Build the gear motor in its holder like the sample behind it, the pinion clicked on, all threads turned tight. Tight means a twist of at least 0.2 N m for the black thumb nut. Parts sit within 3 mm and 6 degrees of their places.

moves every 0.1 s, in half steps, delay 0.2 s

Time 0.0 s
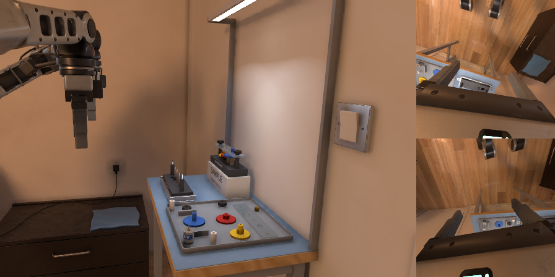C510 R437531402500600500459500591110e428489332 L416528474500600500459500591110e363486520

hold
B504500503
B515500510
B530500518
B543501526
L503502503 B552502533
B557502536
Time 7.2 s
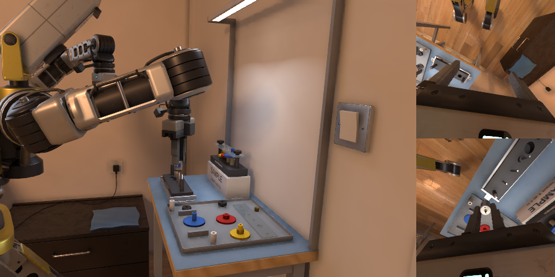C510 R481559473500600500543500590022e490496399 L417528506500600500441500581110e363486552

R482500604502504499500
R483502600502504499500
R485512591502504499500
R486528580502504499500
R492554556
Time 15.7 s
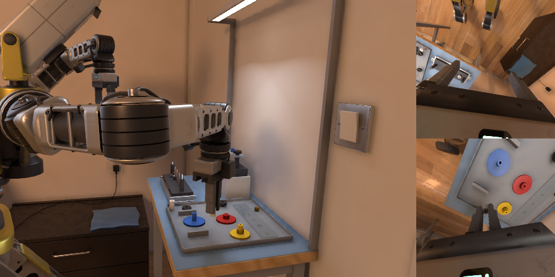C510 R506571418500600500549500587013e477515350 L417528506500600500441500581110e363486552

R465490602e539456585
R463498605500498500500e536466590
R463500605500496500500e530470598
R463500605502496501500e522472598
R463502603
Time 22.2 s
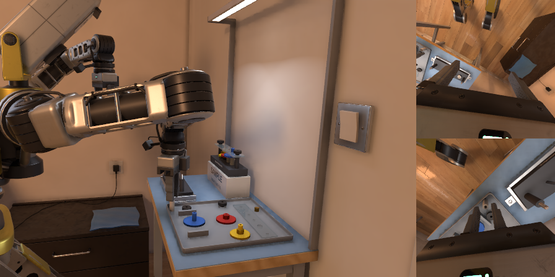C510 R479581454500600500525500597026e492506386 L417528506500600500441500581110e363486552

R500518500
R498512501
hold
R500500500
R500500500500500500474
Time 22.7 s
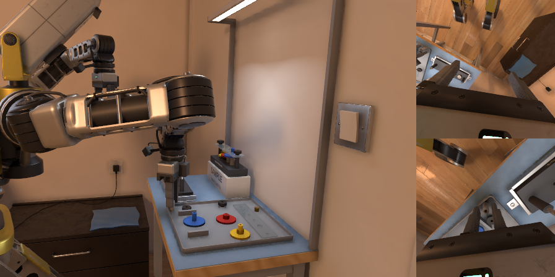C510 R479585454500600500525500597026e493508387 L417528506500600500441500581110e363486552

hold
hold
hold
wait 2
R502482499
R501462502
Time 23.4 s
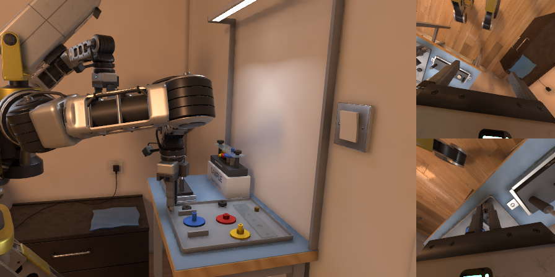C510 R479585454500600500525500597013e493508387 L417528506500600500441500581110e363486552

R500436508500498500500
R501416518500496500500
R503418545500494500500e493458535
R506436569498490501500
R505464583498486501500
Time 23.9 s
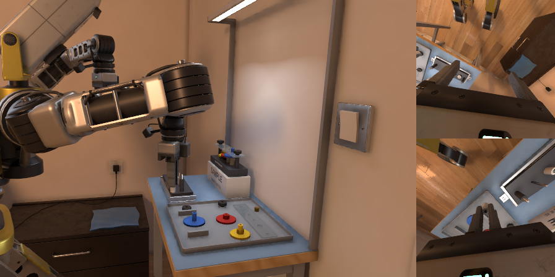C510 R479570457500600501523499597013e492503387 L417528506500600500441500581110e363486552

R504488588500486500500
R506500585502486499500
R506506579502488499500
R506514561502492499500
R502518539502494499500
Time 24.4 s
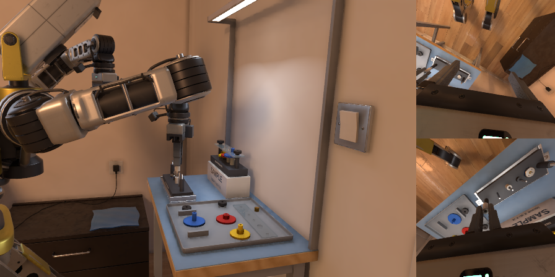C510 R481563480500600499511501599013e491499408 L417528506500600500441500581110e363486552

R501512518
hold
hold
hold
hold
hold
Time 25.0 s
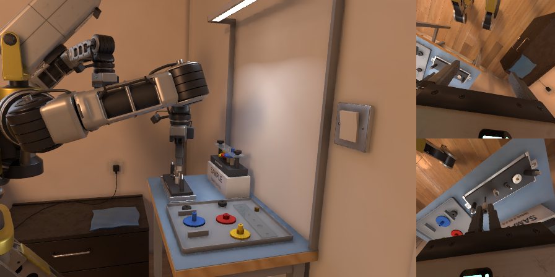C510 R481566487500600500507500600013e489501417 L417528506500600500441500581110e363486552

hold
R502508499
R501516498
R499524498
R498532501e501508504
R500544500
R500546500
R500538500
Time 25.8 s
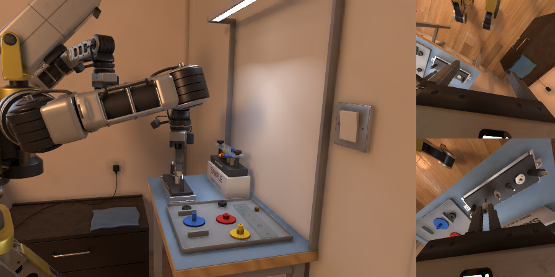C510 R481571487500600500507500600013e490503417 L417528506500600500441500581110e363486552

R500524500
R500510500
hold
R500502500
hold
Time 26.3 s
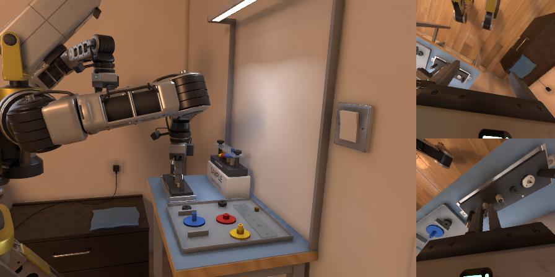C510 R481579487500600500507500600013e491507418 L417528506500600500441500581110e363486552

hold
R500502500500500500510
R500502500500500500508
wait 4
R500482500
R504462499500500500504
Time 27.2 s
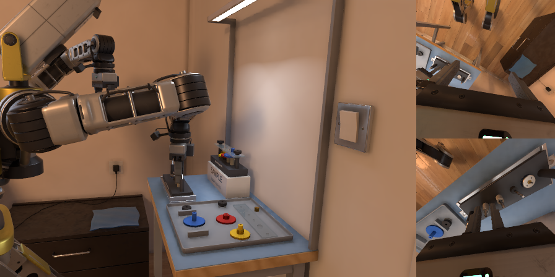C510 R481579487500600500507500600021e491507418 L417528506500600500441500581110e363486552

R514444492500498500500
R531436486500494500500
R553452474500490500500
R569474463500488500500
R584490457500486500500e508502459
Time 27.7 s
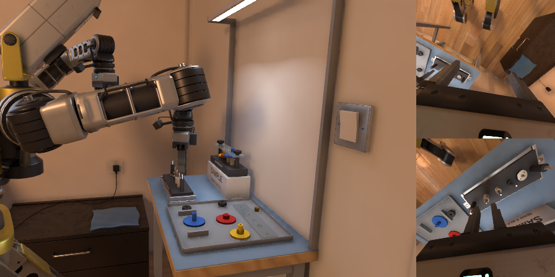C510 R485568485500600500505500600025e490502414 L417528506500600500441500581110e363486552

R589498454500484500500e507504463
R591500453500484500500
R593502451498486501500
R593502451500486500500
R593502453499484498500
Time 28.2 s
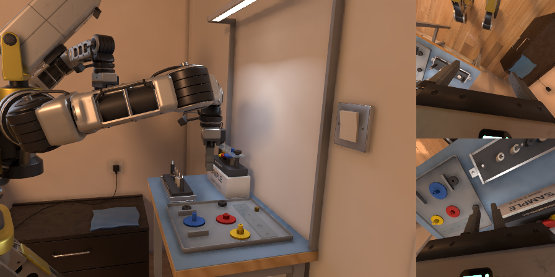C510 R507565474500600501491499600025e492504403 L417528506500600500441500581110e363486552

R592512455499484498500
R586528457500484500500
R569552463500488500500
R547570475499492498500
R526564487
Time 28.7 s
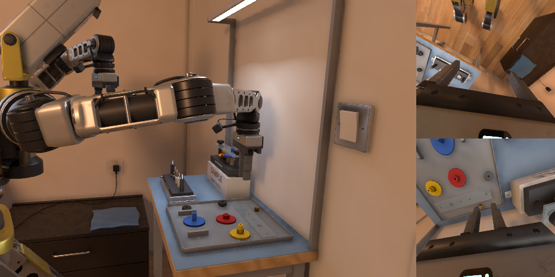C510 R532568461499600500477499597025e494509400 L417528506500600500441500581110e363486552

R509546496499498498500
R502522499
hold
hold
R500500500
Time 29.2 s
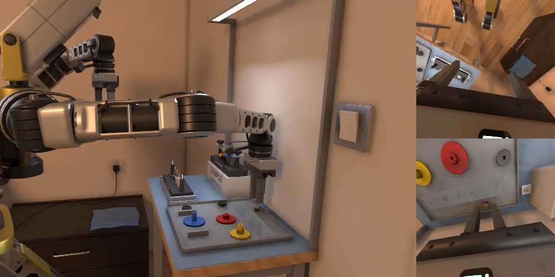C510 R539582457500600500473500596025e495516401 L417528506500600500441500581110e363486552

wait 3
R500508500
R500518500
R500526500
R500528500
R500526500
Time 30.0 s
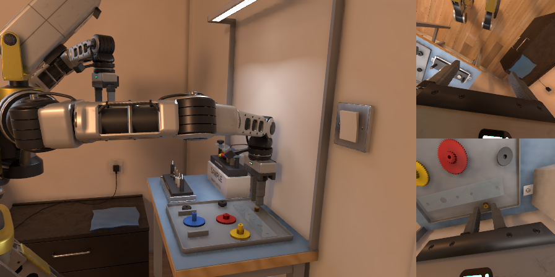C510 R539584457500600500473500596025e495517401 L417528506500600500441500581110e363486552

R500522500
hold
R500504500
hold
hold
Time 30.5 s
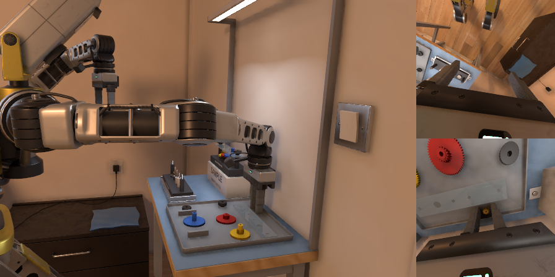C510 R539590457500600500473500596025e495520402 L417528506500600500441500581110e363486552

R500500500500500500475
hold
hold
hold
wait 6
R500484500
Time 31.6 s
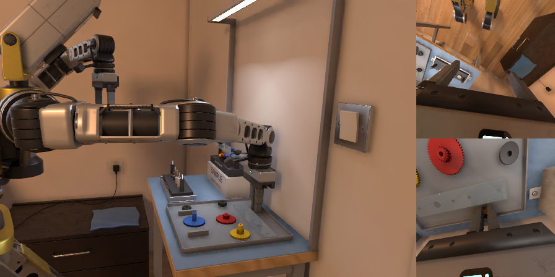C510 R539590457500600500473500596010e495520402 L417528506500600500441500581110e363486552

R500462500e499476498
R497434503e497460497
R490414509500504500500
R475414521500512500500
R456426536501518502500
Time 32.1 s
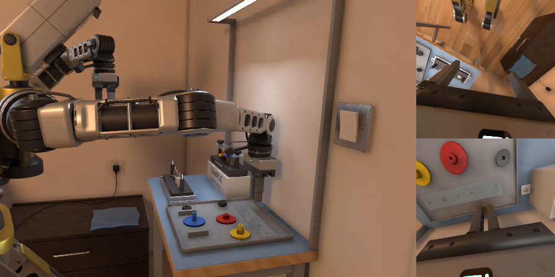C510 R539579458500600500474500596010e495515401 L417528506500600500441500581110e363486552

R439450551498526501500
R427474562498530501500
R422492566500532500500
R422498566502534501500
R422500564501534502500
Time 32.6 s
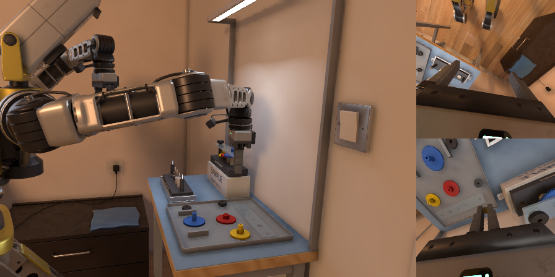C510 R523565470500600499496501600010e493506405 L417528506500600500441500581110e363486552

R422500564500532500500
R420500566500532500500e485484552
R420500566500534500500
R422500566500534500500
R422502566502534499500
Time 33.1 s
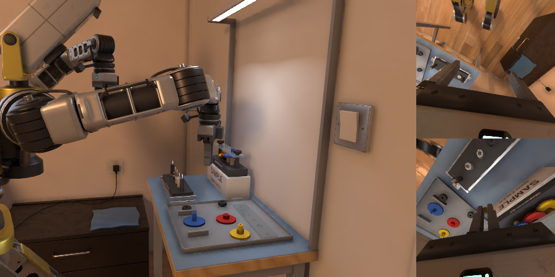C510 R502564488500600499527500596010e490503416 L417528506500600500441500581110e363486552

R424504563502532501500
R425508561501530502500
R432524557500528500500
R442540548500526500500
R464544530502516499500
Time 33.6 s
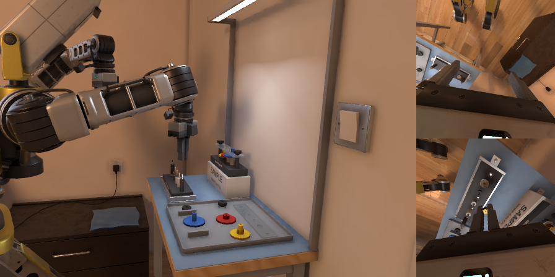C510 R481566506500600500555500584010e483502433 L417528506500600500441500581110e363486552

R485536512502506499500
R497522503e497504505
hold
hold
hold
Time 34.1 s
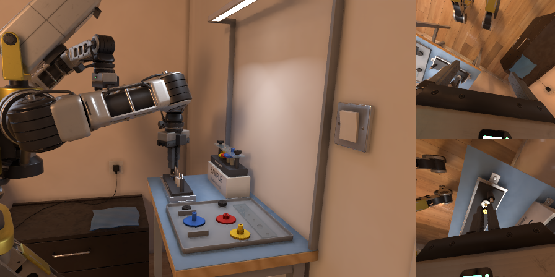C510 R474575512500600500563500578010e479506441 L417528506500600500441500581110e363486552

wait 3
R500508500
R501516498
R499520498
R500516500
R500514500
